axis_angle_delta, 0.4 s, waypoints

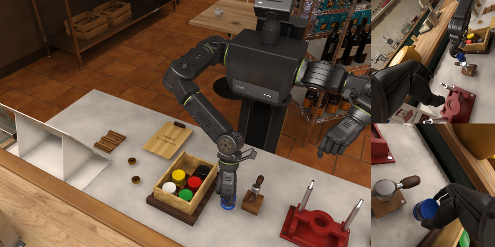R 534 86 863, -19 -8 -98, 90 39 -21, 31, tips 12 8 105, 13 67 106, 6 37 54, -9 35 48, -18 35 43. L 423 320 1099, 0 0 -100, -86 52 -1, 35, tips 12 -7 105, 12 -72 106, 5 -37 62, -8 -34 55, -18 -33 50. Base. Camera 1160 276 1712, -67 -38 -64, -50 86 1

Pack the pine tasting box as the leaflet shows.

right position: 3.5 -7.2 8.5; rotation: -0.02 -0.04 -1.00 3.7; gripper: 1.7; thumb: 0.1 1.2 -0.1; index: 0.1 -1.3 -0.1; middle: 0.0 0.0 0.0; ring: 0.0 0.0 0.0; little: 0.0 -0.1 0.0
left position: 0.0 0.0 0.0; gripper: 3.5; thumb: 0.0 0.0 0.0; index: 0.0 0.0 0.0; middle: 0.0 0.0 -0.1; ring: 0.0 0.0 0.0; little: 0.0 0.0 0.0
base: 0.0 0.0 0.0
